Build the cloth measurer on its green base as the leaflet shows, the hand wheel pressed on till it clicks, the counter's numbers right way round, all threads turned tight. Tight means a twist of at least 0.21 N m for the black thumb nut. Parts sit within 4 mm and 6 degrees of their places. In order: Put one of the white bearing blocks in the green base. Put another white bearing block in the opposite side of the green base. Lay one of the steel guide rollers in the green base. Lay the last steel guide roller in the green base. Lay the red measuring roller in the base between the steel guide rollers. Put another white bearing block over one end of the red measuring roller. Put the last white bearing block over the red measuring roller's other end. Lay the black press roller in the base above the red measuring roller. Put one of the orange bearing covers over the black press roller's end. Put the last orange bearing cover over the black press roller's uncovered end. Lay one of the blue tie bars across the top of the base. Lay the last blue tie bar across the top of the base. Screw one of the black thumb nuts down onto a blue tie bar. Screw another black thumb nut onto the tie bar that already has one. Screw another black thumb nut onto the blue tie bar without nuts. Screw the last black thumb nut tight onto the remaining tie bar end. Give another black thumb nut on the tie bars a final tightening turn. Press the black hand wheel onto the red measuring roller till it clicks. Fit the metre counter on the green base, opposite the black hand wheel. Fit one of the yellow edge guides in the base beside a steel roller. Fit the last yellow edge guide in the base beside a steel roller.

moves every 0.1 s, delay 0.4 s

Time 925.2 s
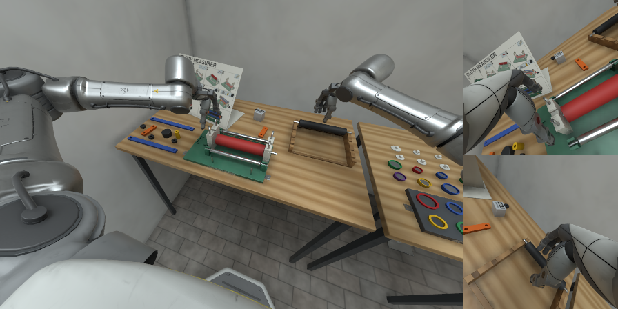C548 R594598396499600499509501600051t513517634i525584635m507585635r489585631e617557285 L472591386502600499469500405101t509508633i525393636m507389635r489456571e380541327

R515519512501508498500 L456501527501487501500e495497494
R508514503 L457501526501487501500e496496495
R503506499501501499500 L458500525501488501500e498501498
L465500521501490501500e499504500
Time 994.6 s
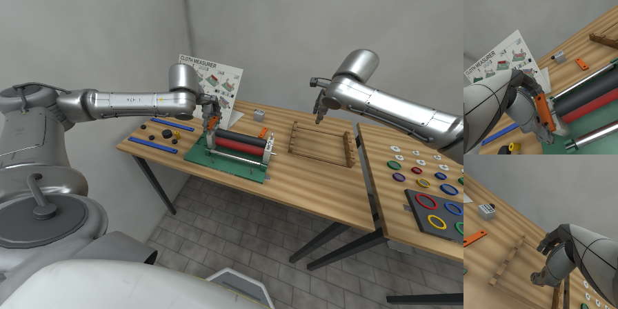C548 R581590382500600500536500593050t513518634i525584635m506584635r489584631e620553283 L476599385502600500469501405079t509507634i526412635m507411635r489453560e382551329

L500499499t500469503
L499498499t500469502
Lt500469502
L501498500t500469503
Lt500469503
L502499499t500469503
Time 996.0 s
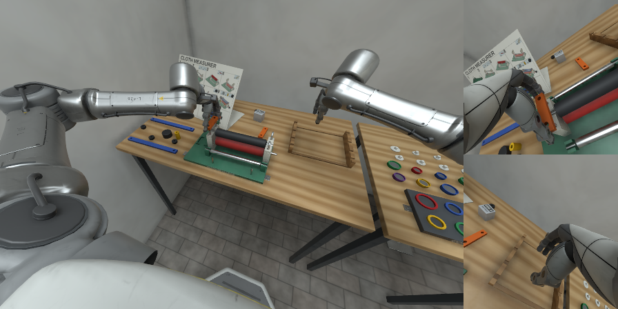C548 R581590382500600500536500593050t513518634i525584635m506584635r489584631e620553283 L476599385502600500469501405079t509507634i526412635m507411635r489453560e382551329

L501499497t500468503
L501499496t500469503
L501499497t500469503
L500498498t500469503
L499498498t500469503
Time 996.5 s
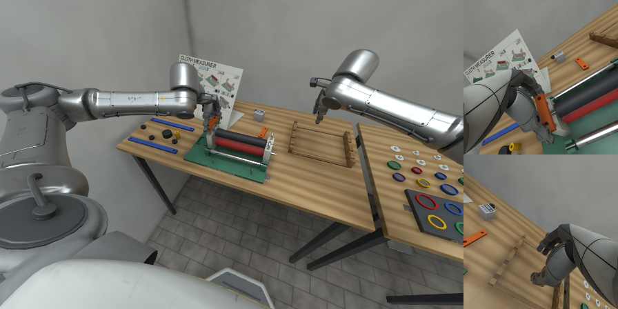C548 R581590382500600500536500593050t513518634i525584635m506584635r489584631e620553283 L476599385502600500469501405079t509507634i526412635m507411635r489453560e382551329

L500499498t500469503
L501501498t500469503
L501502498t500469503
L500502498t500469503
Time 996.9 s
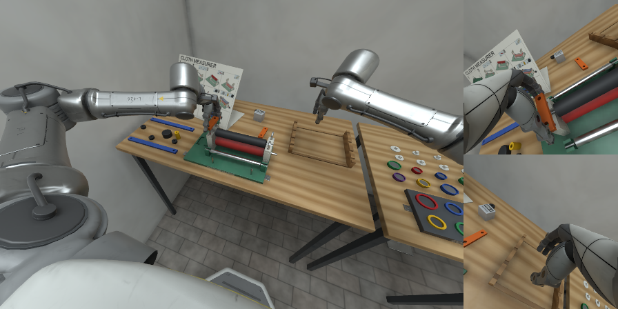C548 R581590382500600500536500593050t513518634i525584635m506584635r489584631e620553283 L476598384502600500469500405079t509507634i526412635m507411635r489453560e382551329

L501502499t500469503
L500502499t500469503
L499500499t500468503
L498500499t500468503
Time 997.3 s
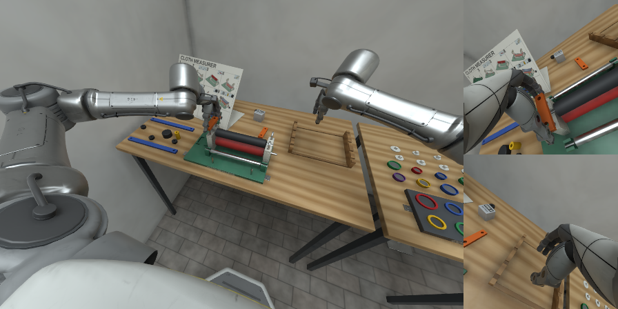C548 R581590382500600500536500593050t513518634i525584635m506584635r489584631e620553283 L476599384502600500469501405079t509507634i526412635m507411635r489453560e382551329

Lt500469503
L499499500t500469503
L499499500t500469503
L499499500t500469503
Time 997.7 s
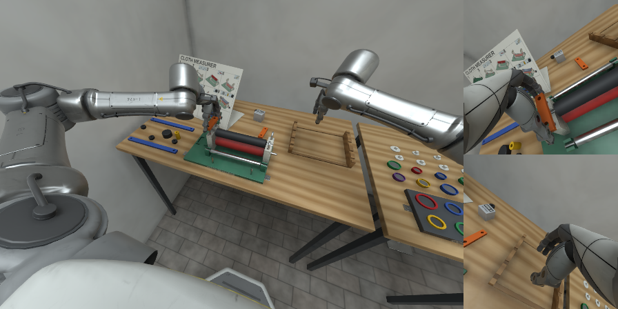C548 R581590382500600500536500593050t513518634i525584635m506584635r489584631e620553283 L475599384502600500469501405079t509507634i526412635m507411635r489453560e382551329

L500498500t500469503
L500499499t500469503
L501500499t500469503
L501501499t500469503
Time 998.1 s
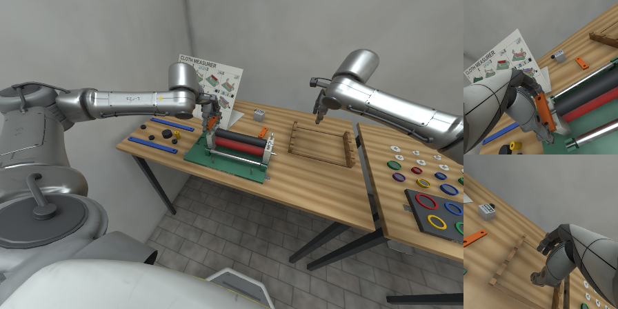C548 R581590382500600500536500593050t513518634i525584635m506584635r489584631e620553283 L475598385502600500468501405079t509507634i526412635m507411635r489453560e382551328

L500502499t500469503
L501502498t500468503
Lt500469503
L501501499t500469503
L502500500t500469503
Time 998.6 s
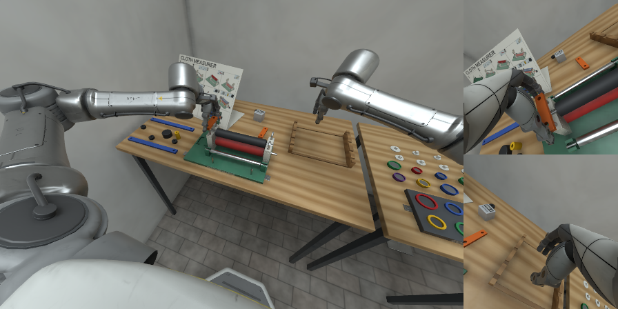C548 R581590382500600500536500593050t513518634i525584635m506584635r489584631e620553283 L475599385502600500469501405079t509507634i526412635m507411635r489453560e382551329

Lt500468503
L502499500t500469503
L502498499t500469503
L501499499t500469503
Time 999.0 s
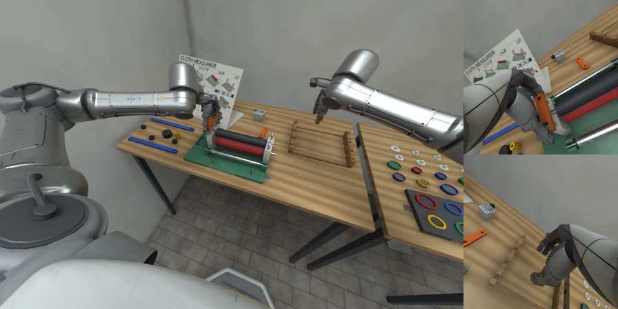C548 R581590382500600500536500593050t513518634i525584635m506584635r489584631e620553283 L475599385502600500469501405079t509507634i526412635m507411635r489453560e382551329

L502498498t500469503
Lt500469503
L501500498t500469503
L501501499t500469503
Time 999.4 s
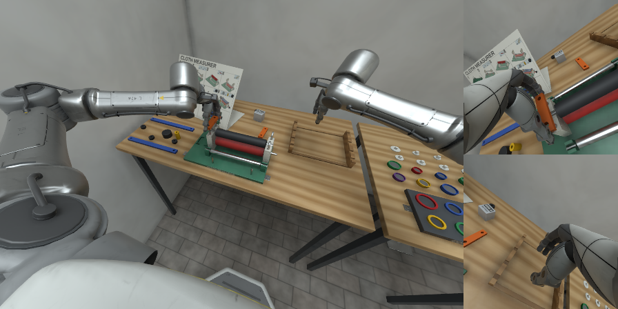C548 R581590382500600500536500593050t513518634i525584635m506584635r489584631e620553283 L476598385502600500469500405079t509507634i526412635m507411635r489453560e382552329

L501501499t500469503
L500502499t500469503
Lt500469503
L499501499t500469503
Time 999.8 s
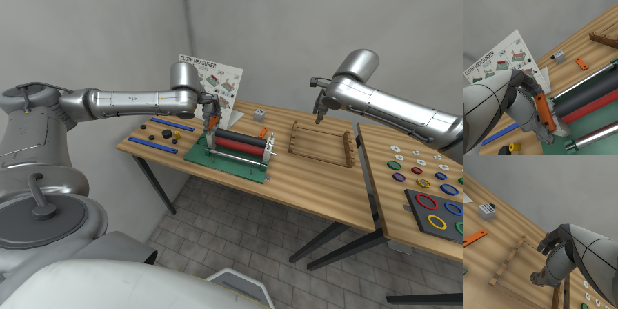C548 R581590382500600500536500593050t513518634i525584635m506584635r489584631e620553283 L476599385502600500469501405079t509507634i526412635m507411635r489453560e383552329

L500500498t500469503
L501500497t500469503
L501500498t500469503
L500498497t500469503
L500499496t500469503
L501499497t500469503
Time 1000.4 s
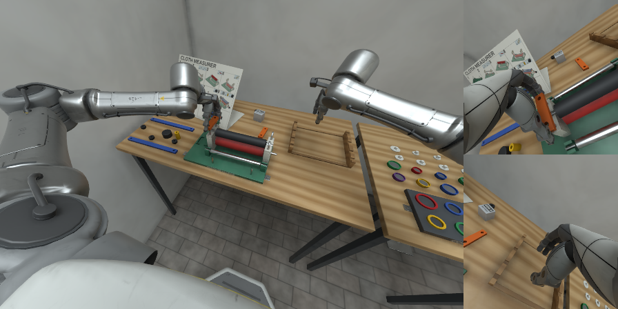C548 R581590382500600500536500593050t513518634i525584635m506584635r489584631e620553283 L476599385502600500469501405079t509507634i526412635m507411635r489453560e383552329

L501498497t500469503
Lt500469503
L501500498t500469503
L501501499t500469503
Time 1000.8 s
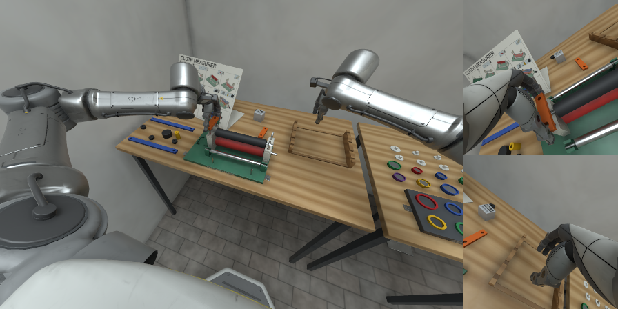C548 R581590382500600500536500593050t513518634i525584635m506584635r489584631e620553283 L476598384502600500469501405079t509507634i526412635m507411635r489453560e382552329

L500502499t500469503
Lt500469503
L500502499t500469503
L500502500t500469503
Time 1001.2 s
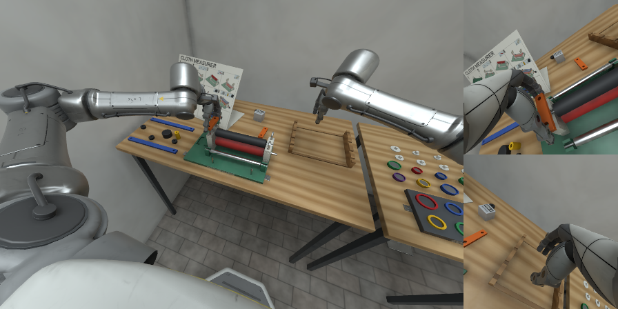C548 R581590382500600500536500593050t513518634i525584635m506584635r489584631e620553283 L476599384502600500469501405079t509507634i526412635m507411635r489453560e383552329

L498500499t500469503
L498500498t500469503
Lt500469503
L498499498t500469503
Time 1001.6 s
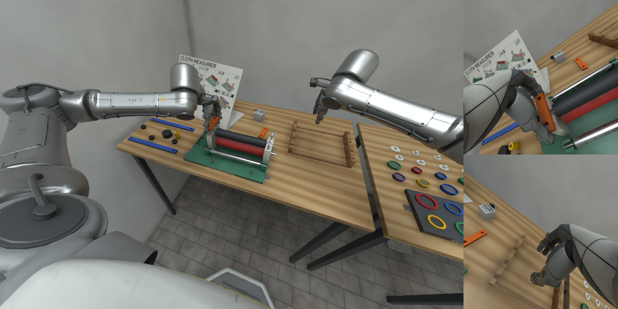C548 R581590382500600500536500593050t513518634i525584635m506584635r489584631e620553283 L476599384502600500469501405079t509507634i526412635m507411635r489453560e382552329

Lt500469503
L499499498t500469503
L500498498t500469503
L500499499t500469503
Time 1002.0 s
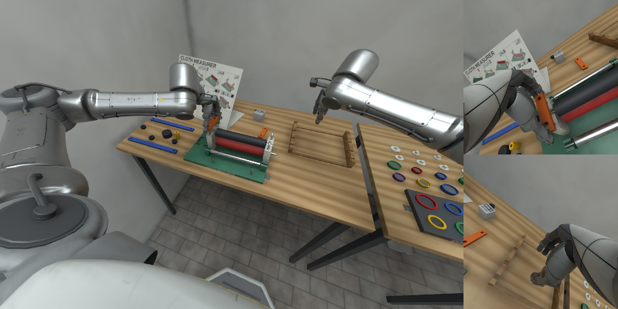C548 R581590382500600500536500593050t513518634i525584635m506584635r489584631e620553283 L475598384502600500469501405079t509507634i526412635m507411635r489453560e382552329

L500501499t500469503
Lt500469503
L501502498t500469503
L501502499t500469503
L501501499t500469503
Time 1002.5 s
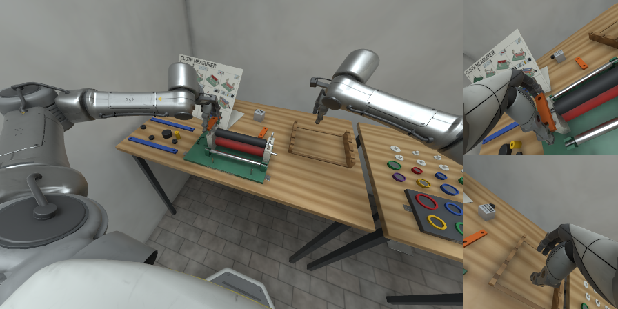C548 R581590382500600500536500593050t513518634i525584635m506584635r489584631e620553283 L475598384502600500469501405079t509507634i526412635m507411635r489453560e381551328

L500500500t500469503
Lt500469503
L500499500t500469503
L500499501t500469503
